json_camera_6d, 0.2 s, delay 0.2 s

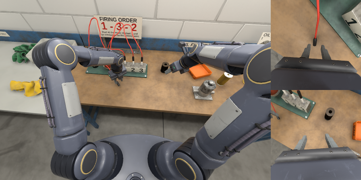R 219 -119 682, -22 14 96, 89 -37 26, 66. L -120 -65 813, -5 49 87, 83 -46 31, 36. Base. Head 0 56. Camera 699, 0 -55 -83
{"right": {"position": [0.219, -0.119, 0.682], "rotation": [-0.390, -0.920, 0.043, 0.894, -0.366, 0.260], "gripper": 0.066}, "left": {"position": [-0.120, -0.065, 0.813], "rotation": [-0.557, -0.737, 0.383, 0.829, -0.463, 0.313], "gripper": 0.036}, "base": [0.000, 0.000, 0.000], "head": [0.001, 0.984]}

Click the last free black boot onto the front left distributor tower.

{"right": {"position": [0.320, -0.092, 0.655], "rotation": [-0.098, -0.951, 0.294, 0.994, -0.081, 0.069], "gripper": 0.066}, "left": {"position": [-0.121, -0.063, 0.817], "rotation": [-0.556, -0.737, 0.383, 0.829, -0.464, 0.311], "gripper": 0.036}, "base": [0.000, 0.000, 0.000], "head": [0.002, 0.983]}
